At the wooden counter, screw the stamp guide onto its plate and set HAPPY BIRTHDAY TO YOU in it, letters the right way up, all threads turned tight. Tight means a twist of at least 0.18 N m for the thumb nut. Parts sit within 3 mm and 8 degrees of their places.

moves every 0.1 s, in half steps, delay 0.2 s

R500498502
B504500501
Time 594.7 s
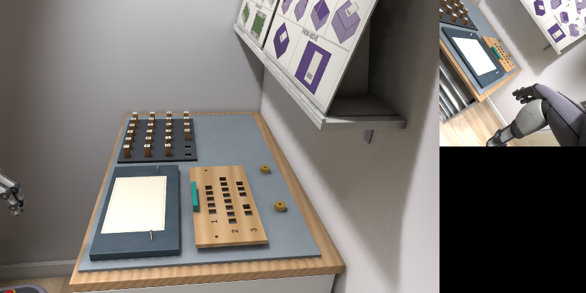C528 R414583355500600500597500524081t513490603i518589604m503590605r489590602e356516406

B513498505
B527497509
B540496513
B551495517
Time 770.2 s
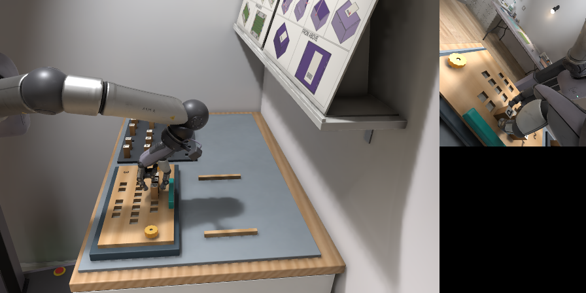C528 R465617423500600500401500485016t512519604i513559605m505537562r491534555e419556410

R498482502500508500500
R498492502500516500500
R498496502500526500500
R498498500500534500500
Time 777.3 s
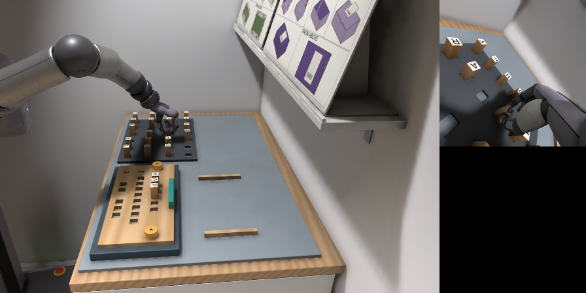C528 R461625511500600500599500517008t513524604i513553606m505537562r491534555e424547440

Rt500506498i501493497m500500499r500500499
R498488500t501512496i502488495m500500497r500500497
R498470498t501514496i502487495
R499442484t501514496m500500497
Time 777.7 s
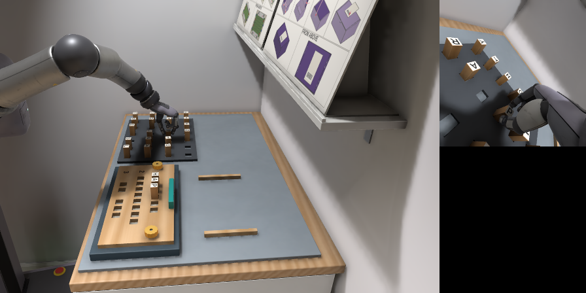C528 R461625511500600500599500517006t513525604i513551605m505537562r491534555e424546440

R499418465m500500497r500500498
R500412435r500500498e470466421
R502418407m500500497r500500498e465476397
R504442385498502500500e462492383
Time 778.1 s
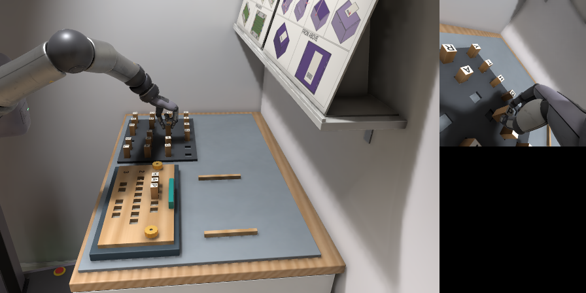C528 R461615507500600500599500517005t512526604i513550605m505537558r491534551e420541432

R504468374m500500498r500501498
R504488372t502513496m500500498
R504496372500502500500
R504500372m500500498r500501498
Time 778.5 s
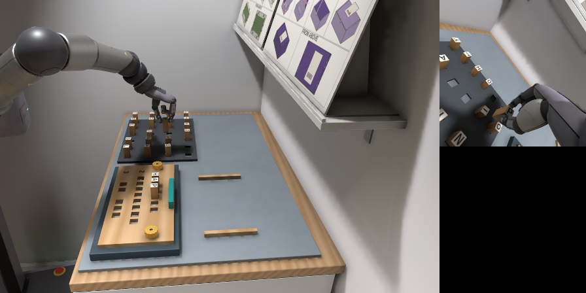C528 R462605485500600500599500516005t512526604i513550605m505537555r491535549e413541412

R504500372500504500500e444558391
R504500372e440570399
R504498372e437582406
R504498372498502500500e433592416
